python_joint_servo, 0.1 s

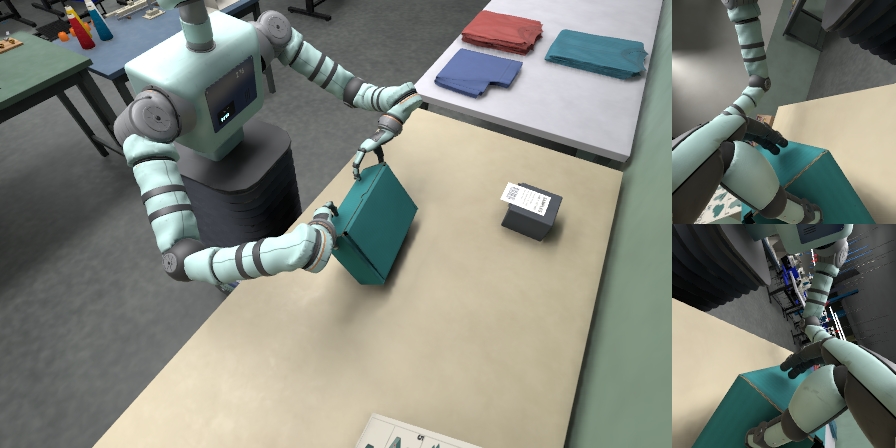R joints 47 44 -14 87 145 -116 -52, 497 -177 937, 17 41 -90, -54 80 26, 68, tips 13 -2 104, 18 79 105, 3 79 105. L joints 52 28 -22 92 124 -101 -44, 492 31 936, 19 -40 -90, 49 83 -27, 68, tips 13 2 104, 18 -79 106, 3 -79 105. Torso joints 217. Base. Camera 750 -586 1579, -32 52 -79, 88 47 -4
right.servo_j([0.825, 0.759, -0.249, 1.527, 2.537, -2.028, -0.902])
right.gripper.move(0.068)
right.move_thumb(0.013, -0.002, 0.104)
right.move_index(0.018, 0.079, 0.105)
right.move_middle(0.003, 0.079, 0.105)
left.servo_j([0.914, 0.491, -0.381, 1.614, 2.157, -1.770, -0.765])
left.gripper.move(0.068)
left.move_thumb(0.013, 0.002, 0.104)
left.move_index(0.018, -0.079, 0.106)
left.move_middle(0.003, -0.079, 0.105)
torso.move(0.217)
base.move(0.000, 0.000, 0.000)

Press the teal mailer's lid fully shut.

right.servo_j([0.745, 0.755, -0.213, 1.623, 2.489, -1.993, -0.932])
right.gripper.move(0.053)
right.move_thumb(0.009, 0.008, 0.105)
right.move_middle(0.004, 0.080, 0.105)
left.servo_j([0.852, 0.491, -0.382, 1.710, 2.096, -1.744, -0.780])
left.gripper.move(0.053)
left.move_thumb(0.009, -0.009, 0.105)
